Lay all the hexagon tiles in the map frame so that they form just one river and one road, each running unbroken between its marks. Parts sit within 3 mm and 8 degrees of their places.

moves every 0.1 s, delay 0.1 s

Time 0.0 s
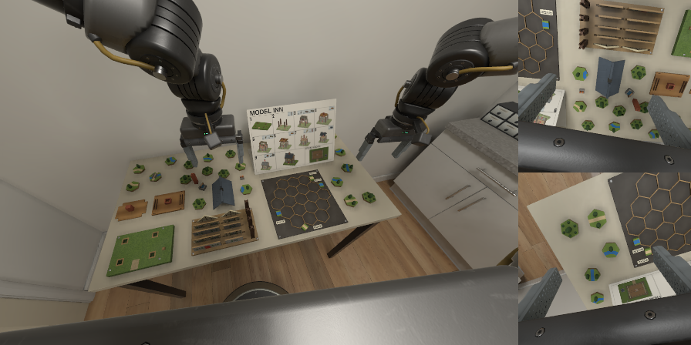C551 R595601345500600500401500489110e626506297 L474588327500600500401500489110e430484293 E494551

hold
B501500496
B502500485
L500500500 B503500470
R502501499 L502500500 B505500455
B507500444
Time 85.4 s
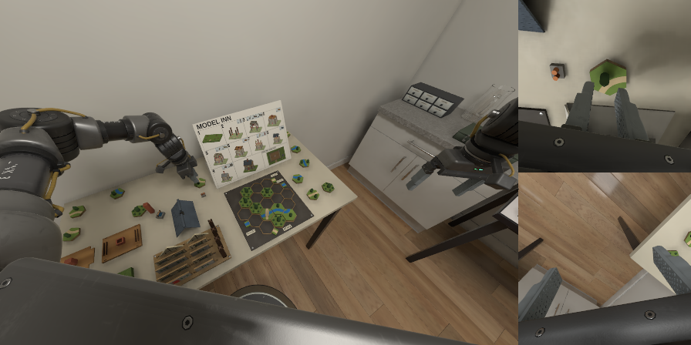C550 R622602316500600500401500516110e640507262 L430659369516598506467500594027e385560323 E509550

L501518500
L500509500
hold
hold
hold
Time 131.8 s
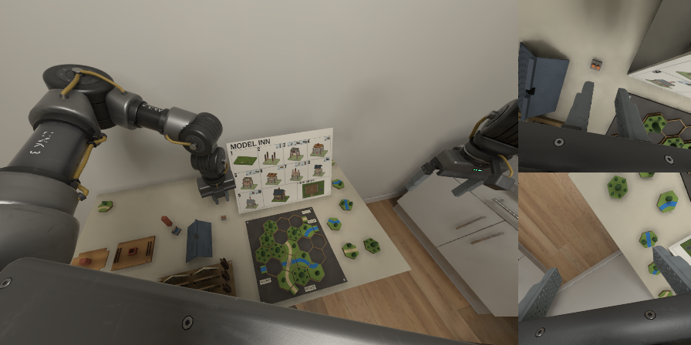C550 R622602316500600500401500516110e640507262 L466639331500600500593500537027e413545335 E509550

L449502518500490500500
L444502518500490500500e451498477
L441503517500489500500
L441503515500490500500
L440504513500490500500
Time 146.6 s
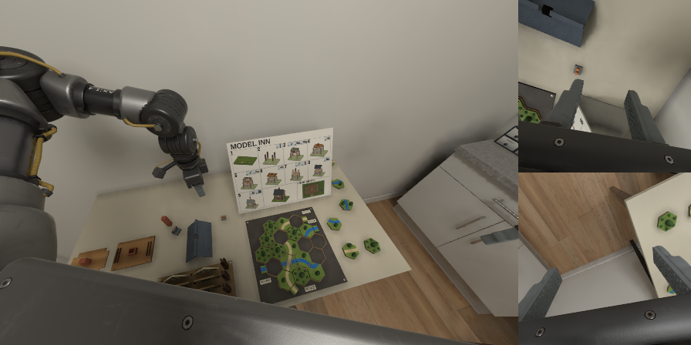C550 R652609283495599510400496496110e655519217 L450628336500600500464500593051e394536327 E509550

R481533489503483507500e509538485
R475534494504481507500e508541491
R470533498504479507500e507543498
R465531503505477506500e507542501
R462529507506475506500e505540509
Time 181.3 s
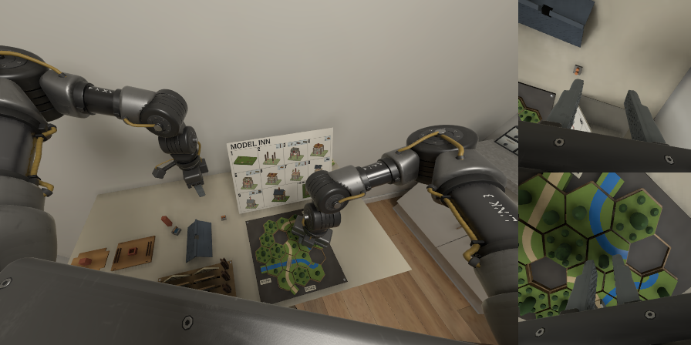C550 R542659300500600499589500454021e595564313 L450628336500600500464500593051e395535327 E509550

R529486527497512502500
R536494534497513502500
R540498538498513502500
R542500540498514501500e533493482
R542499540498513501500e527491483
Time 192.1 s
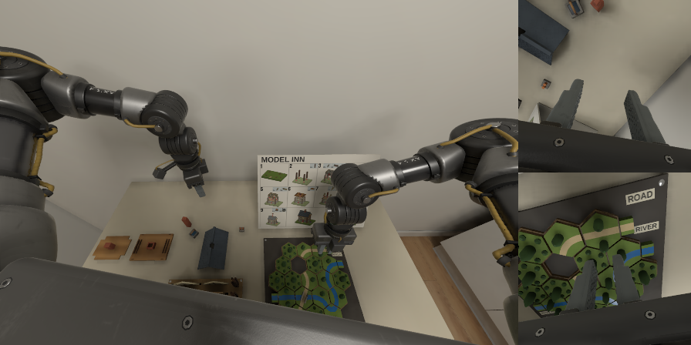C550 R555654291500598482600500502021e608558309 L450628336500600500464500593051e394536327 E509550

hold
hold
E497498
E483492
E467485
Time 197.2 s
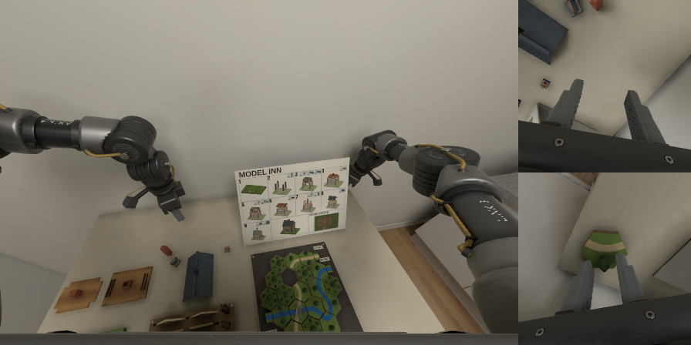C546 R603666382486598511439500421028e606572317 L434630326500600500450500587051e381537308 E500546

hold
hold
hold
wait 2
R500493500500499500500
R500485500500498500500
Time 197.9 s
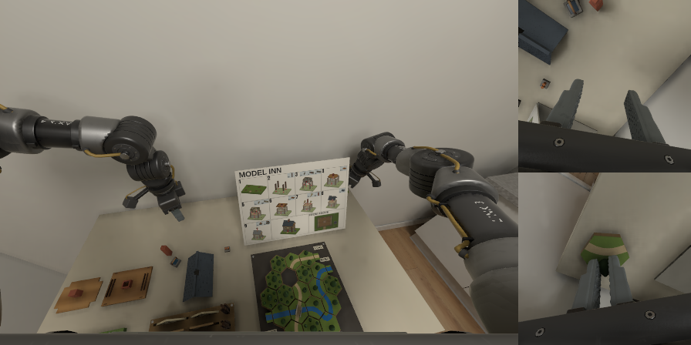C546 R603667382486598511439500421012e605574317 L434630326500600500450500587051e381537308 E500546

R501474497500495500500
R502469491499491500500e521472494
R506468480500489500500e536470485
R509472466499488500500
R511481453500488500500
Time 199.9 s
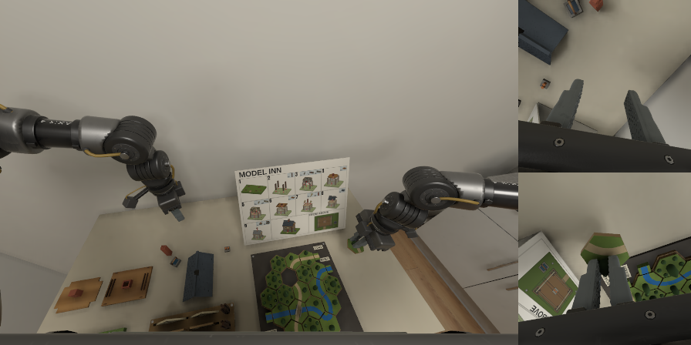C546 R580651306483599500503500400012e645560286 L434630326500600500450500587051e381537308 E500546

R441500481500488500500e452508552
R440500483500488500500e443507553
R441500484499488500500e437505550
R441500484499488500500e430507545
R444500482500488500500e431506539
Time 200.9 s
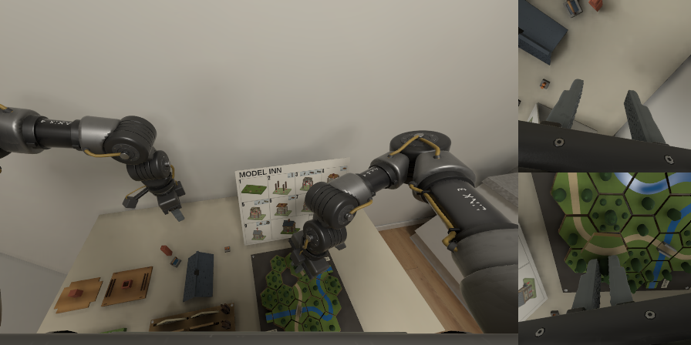C546 R529652288485599493542500409012e589567324 L434630326500600500450500587051e381537308 E500546

R495519495
R500516498
R501509500
hold
R500500500
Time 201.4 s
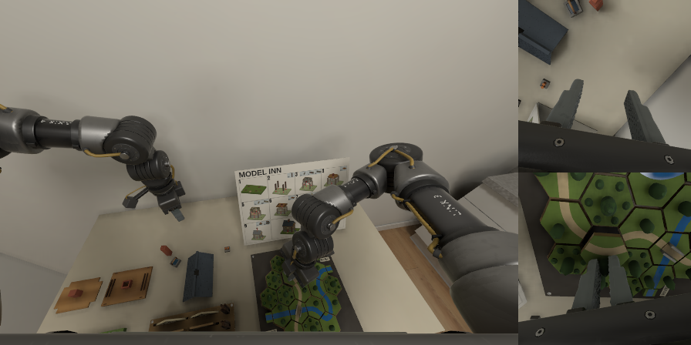C546 R525660286485599492547500412012e584576324 L434630326500600500450500587051e381537308 E500546

hold
hold
R500504500
R500508501
R500511501
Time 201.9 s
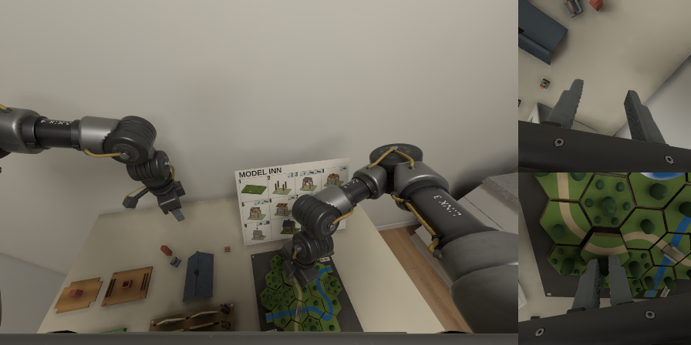C546 R525661286485599492547500412012e584576323 L434630326500600500450500587051e381537308 E500546

R500510500
R500509500
R500507500
hold
R500502500
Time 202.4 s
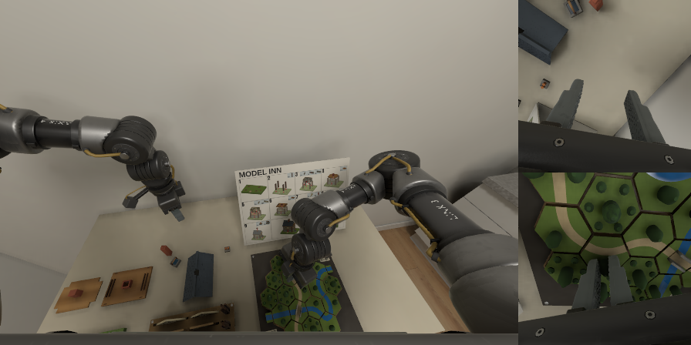C546 R525665286485599492547500412012e585580322 L434630326500600500450500587051e381537308 E500546

hold
hold
R500500500500500500510
R500500500500499500509
hold
hold
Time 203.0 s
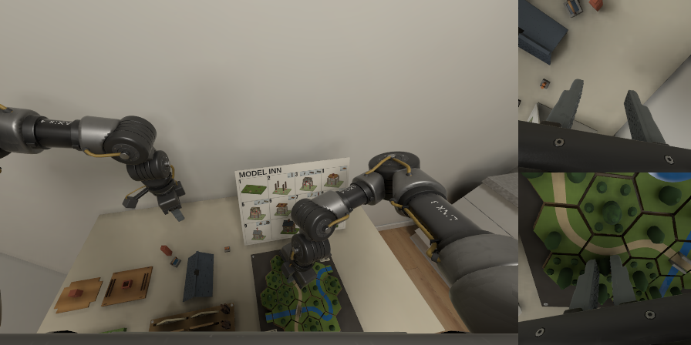C546 R525666286485599492548500412021e586581322 L434630326500600500450500587051e381537308 E500546

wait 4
R500493500
R500485500
R501476502502500498500
R501470503503500496540e478464512
R501463507503500494540e470444514
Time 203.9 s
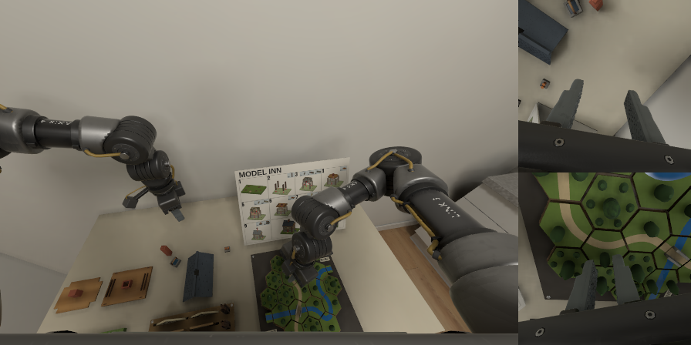C546 R525661286486599492548500412021e584576323 L434630326500600500450500587051e381537308 E500546

R500458511503500494540e473435512
R500455516503500494540e481436505 Le500499500
R501455519502500494538e490441500
R501459521502500494500e494449497
R501465522503500494500e496459496
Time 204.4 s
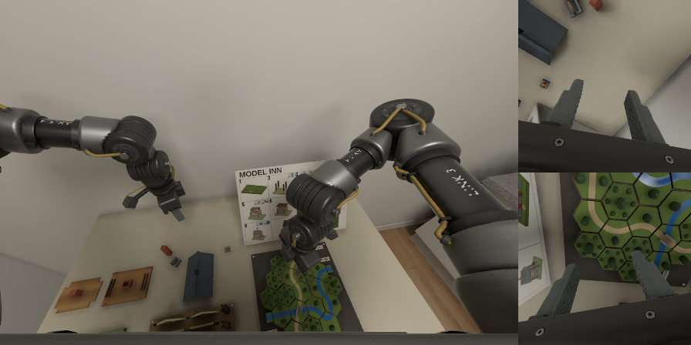C546 R526641292495600498548500412071e574549327 L434630326500600500450500587051e381537308 E500546

R500474522e504472496
R499481521e509481496
R499489517
R500494514
R500498508
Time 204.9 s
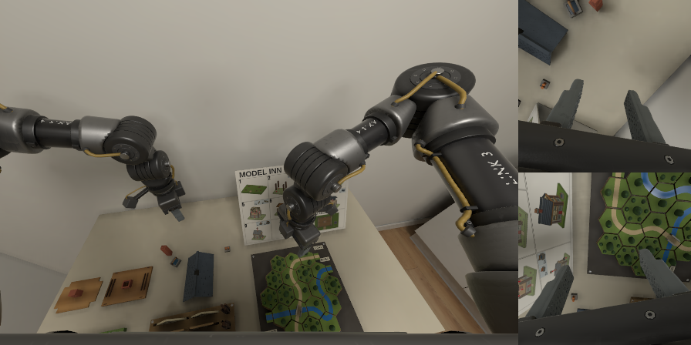C546 R525629302500600500548500412080e575535325 L434630326500600500450500587051e381537308 E500546

hold
hold
hold
hold
hold
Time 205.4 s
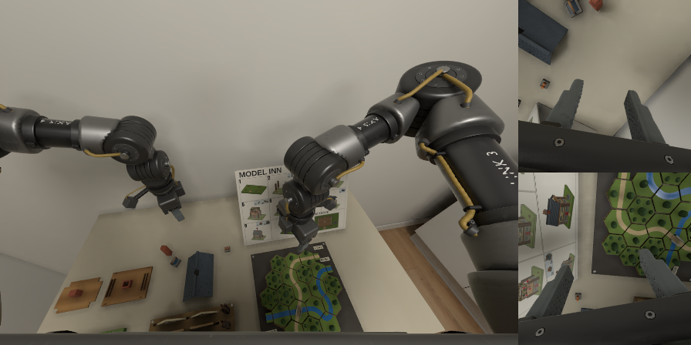C546 R525628304500600500548500412080e576535325 L434630326500600500450500587051e381537308 E500546

hold
hold
R500500500
hold
hold
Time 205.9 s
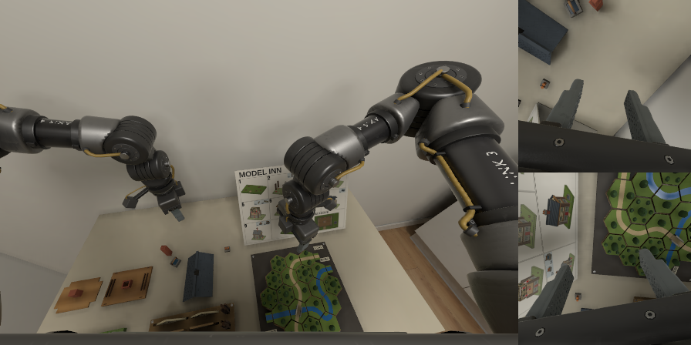C546 R525628304500600500548500412080e576535325 L434630326500600500450500587051e381537308 E500546

hold
hold
hold
hold
hold
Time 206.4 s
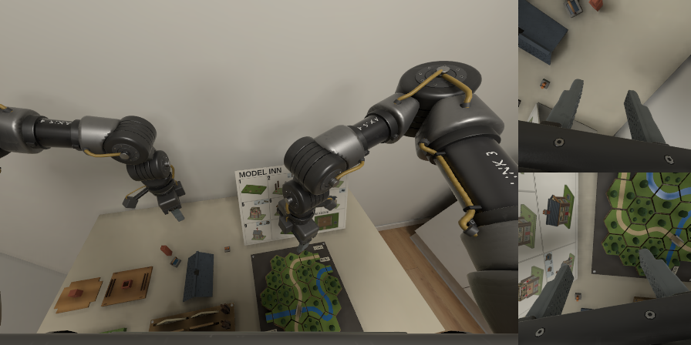C546 R525628304500600500548500412080e576535325 L434630326500600500450500587051e381537308 E500546

done
